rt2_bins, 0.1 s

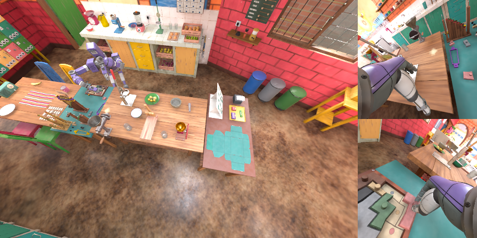R 538 -228 826, -2 1 -100, 44 90 0, 2, tips 15 35 124, 16 59 126, 7 45 63, -10 43 56. L 580 49 1094, 0 0 -100, -100 0 0, 96, tips 15 12 123, 21 -106 124, 4 -106 125, -13 -107 122. Base. Camera 2149 585 2298, -44 14 -89, 33 94 -1

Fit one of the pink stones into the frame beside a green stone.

0 128 128 126 129 130 128 254 128 128 128 128 128 128 128 128 128 128 128 128 128 128 128 128 128 128 0 128 128 128 128 128 128 128 128 128 128 128 128 128 128 128
